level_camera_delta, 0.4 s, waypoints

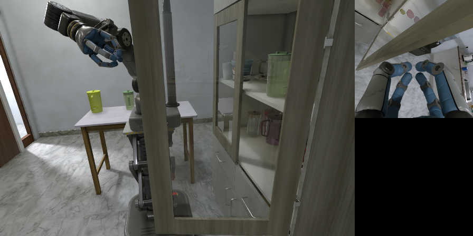R -173 17 571, 77 53 -34, -30 -16 -94, 13, tips 0 -14 123, 13 0 123, 0 13 123, -13 0 123. Camera 661, -2 34 94, 100 5 0

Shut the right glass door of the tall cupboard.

R526546437474485495499t500500500i500500500m500500500r500500500
